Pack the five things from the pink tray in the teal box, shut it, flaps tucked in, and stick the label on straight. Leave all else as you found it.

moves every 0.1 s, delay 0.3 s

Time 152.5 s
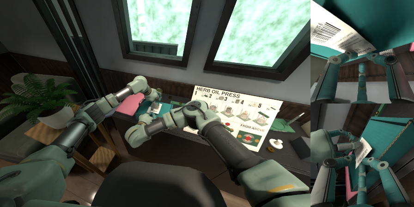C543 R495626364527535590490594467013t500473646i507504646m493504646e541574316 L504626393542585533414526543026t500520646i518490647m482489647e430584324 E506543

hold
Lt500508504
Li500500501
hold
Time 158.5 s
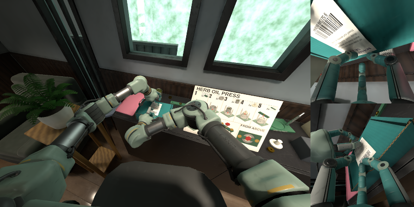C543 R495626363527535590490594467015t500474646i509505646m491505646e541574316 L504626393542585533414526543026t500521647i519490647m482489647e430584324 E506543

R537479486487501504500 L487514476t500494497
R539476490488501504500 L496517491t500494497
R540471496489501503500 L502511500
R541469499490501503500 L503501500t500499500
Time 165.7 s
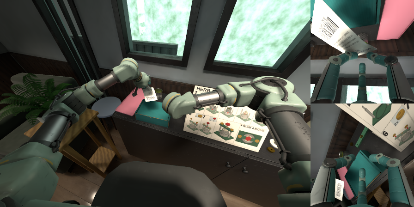C543 R531603358522568570480573435040t500472646i524514646m476514647e587548314 L488595395530577557405532506026t500521647i518490647m482490646e416570323 E506543

hold
hold
hold
hold
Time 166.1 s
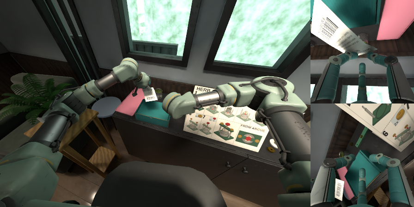C543 R531603358522568570480573435040t500472646i524514646m476514647e587548314 L488595395530577557405532506026t500521647i518490647m482490646e416570323 E506543

Li500499500
hold
hold
hold
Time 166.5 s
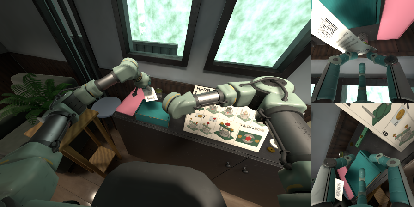C543 R531603358522568570480573435040t500472646i524514646m476514647e587548314 L488595395530577557405532506026t500521647i518490647m482490646e416570323 E506543

hold
hold
hold
Li500501499
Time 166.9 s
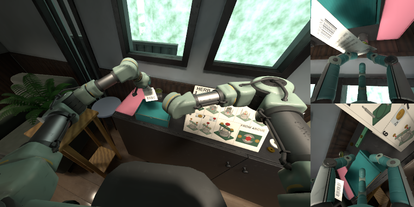C543 R531603358522568570480573435040t500472646i524514646m476514647e587548314 L488595395530577557405532506026t500521647i518489647m482490646e416570323 E506543

hold
hold
Li501500500
hold
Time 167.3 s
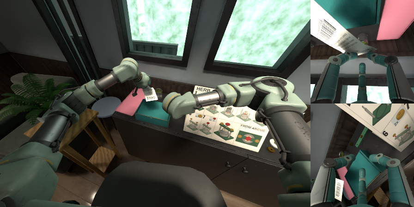C543 R531603358522568570480573435040t500472646i524514646m476514647e587548314 L488595395530577557405532506026t500521647i518489647m482490646e416570323 E506543

hold
Li500500501
hold
hold
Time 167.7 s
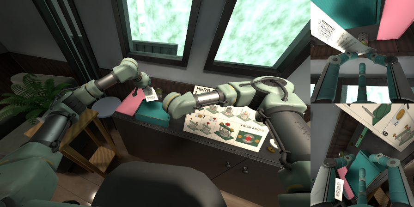C543 R531603358522568570480573435040t500472646i524514646m476514647e587548314 L488595395530577557405532506026t500521647i518490646m482490646e416570323 E506543

hold
hold
hold
hold
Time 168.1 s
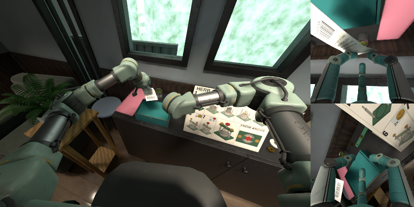C543 R531603358522568570480573435040t500472646i524514646m476514647e587548314 L488595395530577557405532506026t500521647i519490647m482490646e416570323 E506543

hold
hold
hold
hold
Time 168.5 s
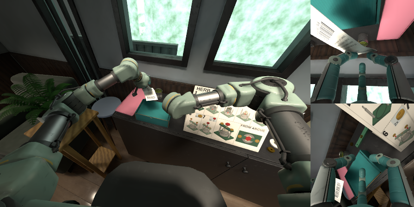C543 R531603358522568570480573435040t500472646i524514646m476514647e587548314 L488595395530577557405532506026t500521647i519490647m482490646e416570323 E506543

Li499500499
hold
hold
hold
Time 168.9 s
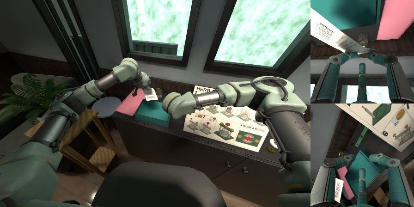C543 R531603358522568570480573435040t500472646i524514646m476514647e587548314 L488595395530577557405532506026t500521647i519490647m482490646e416570323 E506543

hold
hold
hold
Li500499501
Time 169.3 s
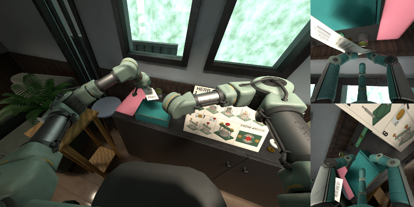C543 R531603358522568570480573435040t500472646i524514646m476514647e587548314 L488595395530577557405532506026t500521647i518490646m482490646e416570323 E506543

hold
hold
hold
hold
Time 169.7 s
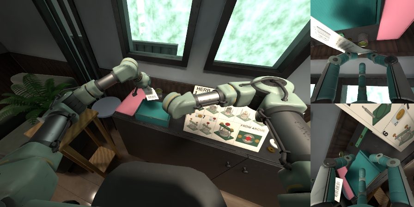C543 R531603358522568570480573435040t500472646i524514646m476514647e587548314 L488595395530577557405532506026t500521647i518489646m482490646e416570323 E506543

Li501500500
Li501501500
hold
hold
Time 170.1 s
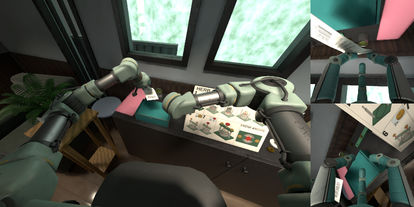C543 R531603358522568570480573435040t500472646i524514646m476514647e587548314 L488595395530577557405532506026t500521647i518489647m482490646e416570323 E506543

hold
hold
hold
Li499500499
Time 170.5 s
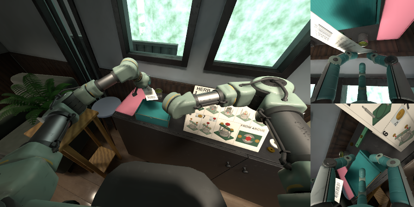C543 R531603358522568570480573435040t500472646i524514646m476514647e587548314 L488595395530577557405532506026t500521647i519490647m482490646e416570323 E506543

hold
hold
hold
hold
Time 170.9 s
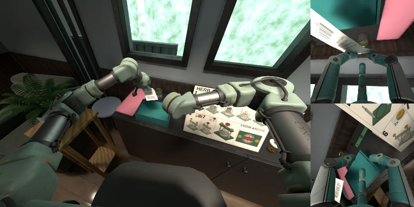C543 R531603358522568570480573435040t500472646i524514646m476514647e587548314 L488595395530577557405532506026t500521647i518490647m482490646e416570323 E506543

hold
Li500499500
hold
hold
